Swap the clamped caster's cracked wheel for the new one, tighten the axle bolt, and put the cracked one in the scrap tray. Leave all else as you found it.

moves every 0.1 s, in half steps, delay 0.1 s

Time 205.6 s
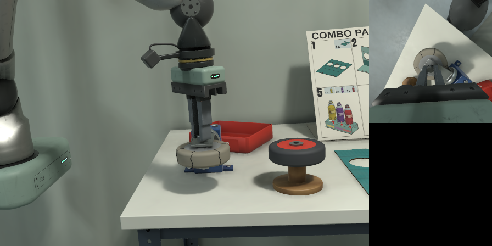C512 R502551443500600500439500579016e421451453

R501500502500390500500
R501500502500390500500e488522460
R501500502500390500500
R501500502501390502500
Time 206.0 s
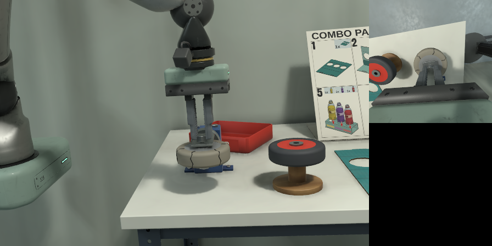C512 R502551443500600500400500507016e419455446

R499500503501390502500
R499500503502390499500
R499500503502390499500e490534456
R499500503501398502500
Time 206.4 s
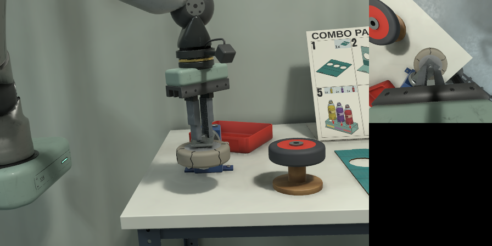C512 R502551443500600500428500431016e417460438

R499500503501436502500
R499500503500476500500
hold
hold
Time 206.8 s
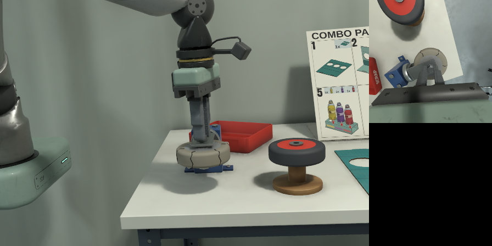C512 R502551443500600500460500408016e416465432

R498500501500502500512
hold
hold
hold
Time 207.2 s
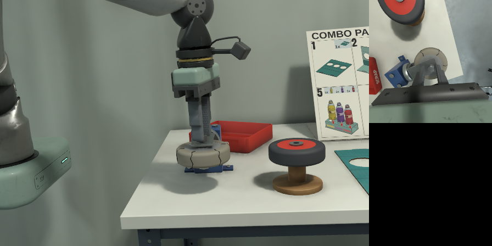C512 R502551444500600500460500408028e416465432

R500500500501508502500
R500500500500548500500
R500500500500588500500
R501500502500606500500
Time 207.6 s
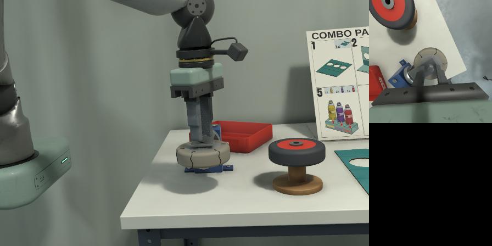C512 R502551443500600500439500421028e416463434

R500500500500610500500e508474533
R500500500500610500500
R500500500500610500500
R500500500500610500500
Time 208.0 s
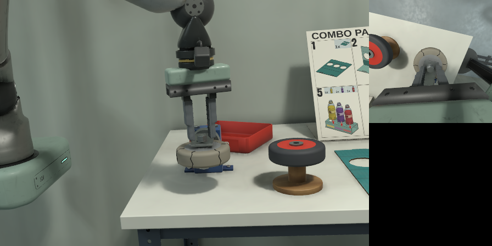C512 R502551443500600500400500492028e418457442

R500500500500610500500
R500500500500610500500e509484532
R500500500500610500500
R500500500500610500500
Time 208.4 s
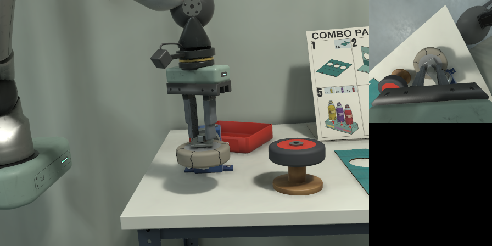C512 R502551444500600500427500569028e421453450

R501500502500610500500
R500500500500610500500
R499500498500610500500e509492525
R500498500500610500500
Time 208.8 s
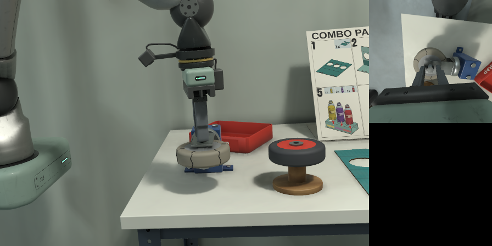C512 R502551443500600500503500600028e423450458

R500500500500610500500
R501500502500610500500
R500500500501610502500
R500500500500610500500
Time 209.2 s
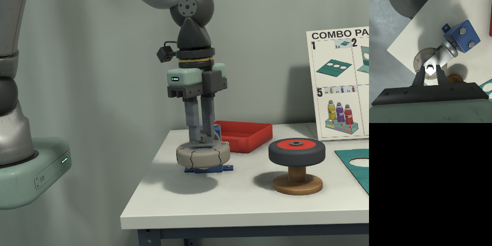C512 R502551444500600500576500565028e425448464

R500500500500610500500e508496519
R500500500500610500500
R499500498500610500500
R501500502500610500500
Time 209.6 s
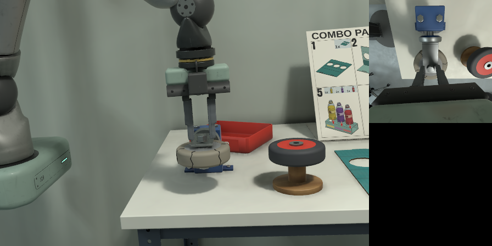C512 R502551443500600500599500487028e427447468

R500500500500606500500
R500500500500586500500
R500500500500562500500
R500500500500534500500
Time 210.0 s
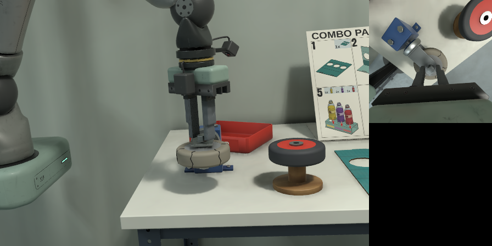C512 R502551444500600500566500425028e429447474

hold
hold
R500500500500500500472
hold
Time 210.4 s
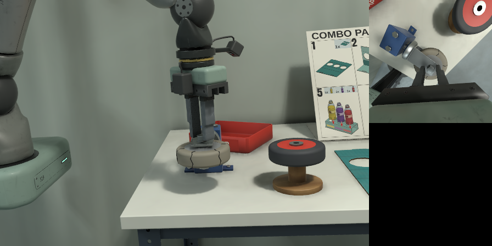C512 R502551443500600500559500419028e430447475

hold
hold
R500500500500492500500
R500500500500452500500e492500484
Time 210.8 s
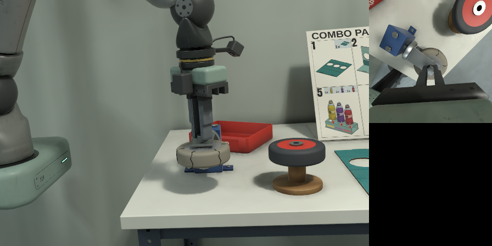C512 R502551443500600500559500419016e430447475

R500500500500412500500
R500500500500394500500
R500500500500390500500
R500500500500390500500
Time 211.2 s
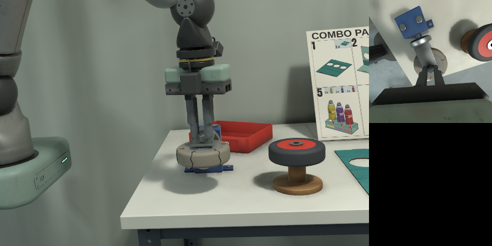C512 R502551444500600500596500472016e428447471

R500500500500390500500
R500500500500390500500e486504471
R500500500500390500500
R500500500500390500500
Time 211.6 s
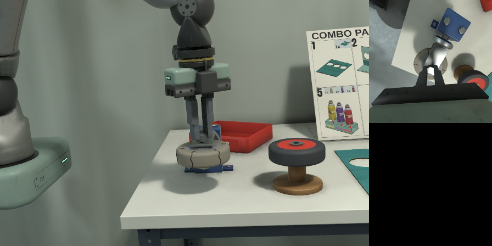C512 R502551444500600500585500552016e426448466

R502500499500390500500
R502500499500390500500
R503500501502390499500
R501500502502390499500e487510466
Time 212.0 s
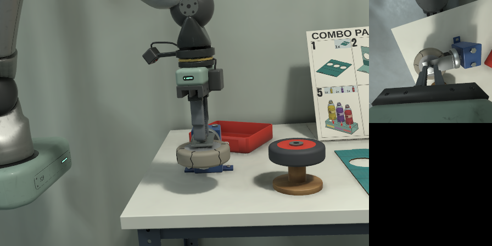C512 R502551443500600500518500598016e424449460

R501500502500388500500
R501500502500390500500
R501500502502390499500
R501500502502390499500e487518463
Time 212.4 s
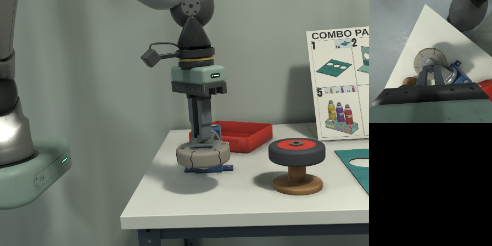C512 R502551443500600500439500579016e422451453

R501500502500390500500
R501500502500390500500
R501500502502390499500
R501500502500390500500e490526459
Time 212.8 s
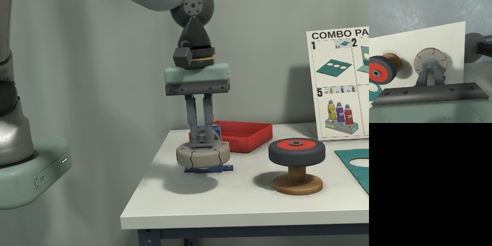C512 R502551443500600500400500507016e419455446

R499500503500390500500
R499500503503390501500
R499500503501390502500
R499500503500390500500
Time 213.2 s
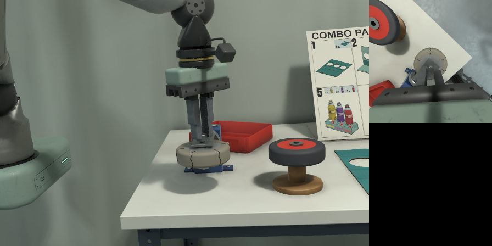C512 R502551443500600500428500431016e417461437

R499500503503398501500e492534462
R498500501501436502500
R498500501500476500500
hold
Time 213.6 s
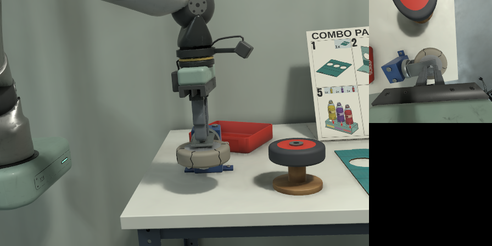C512 R502551443500600500479500402016e416466431

hold
R498500501500502500512
hold
hold
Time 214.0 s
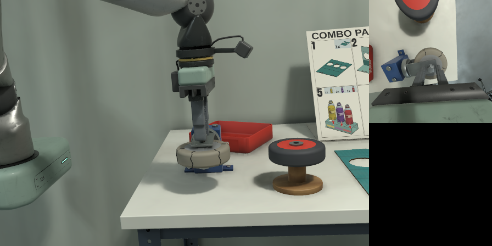C512 R502551443500600500480500402028e416466431

hold
R500500500500508500500
R500500500500546500500
R501500502500588500500
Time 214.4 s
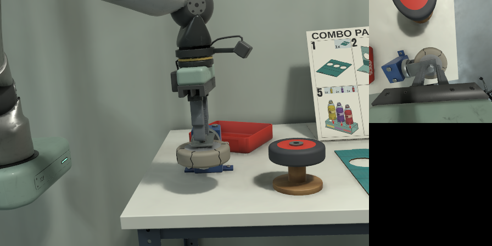C512 R502551443500600500473500404028e416466431

R500500500500608500500e507472532
R500500500500610500500
R500500500500610500500
R501498502500610500500
